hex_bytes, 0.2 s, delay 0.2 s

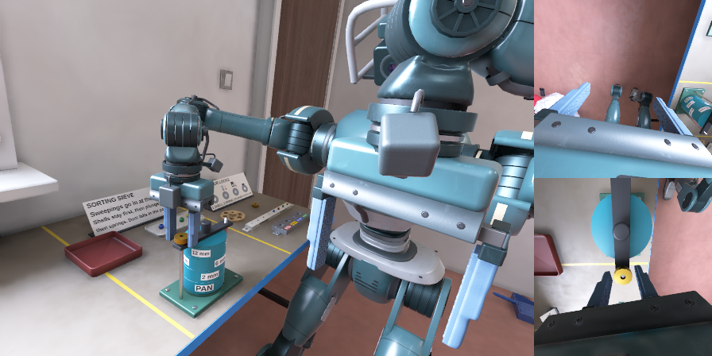R -140 280 494, 1 100 0, 94 0 -35, 40. L 111 148 207, 0 100 0, -74 0 68, 110. Base. Camera 439, 3 28 96, 100 -10 0

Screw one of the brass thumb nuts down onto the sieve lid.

7FD7F48008007FF80BCC6800800800800800800000800800800
